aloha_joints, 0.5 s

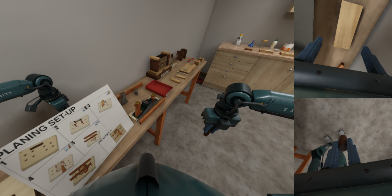R joints 97 71 -104 127 -94 82 -116, 353 -281 154, 1 0 -100, -14 -99 0, 17. L joints 93 70 -103 87 -88 79 -13, 461 444 131, -1 0 -100, 51 86 -1, 85. Torso joints 480. Base. Head 0 41. Camera 114 0 556, 75 0 -66, 0 -100 0
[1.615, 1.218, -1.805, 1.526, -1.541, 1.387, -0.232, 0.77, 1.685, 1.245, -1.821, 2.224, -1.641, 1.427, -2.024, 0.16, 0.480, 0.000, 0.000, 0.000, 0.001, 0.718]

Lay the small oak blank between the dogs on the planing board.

[1.558, 1.179, -1.896, 1.477, -1.539, 1.239, -0.242, 0.77, 1.690, 1.246, -1.818, 2.224, -1.634, 1.433, -2.024, 0.00, 0.477, 0.000, 0.000, 0.000, 0.001, 0.718]
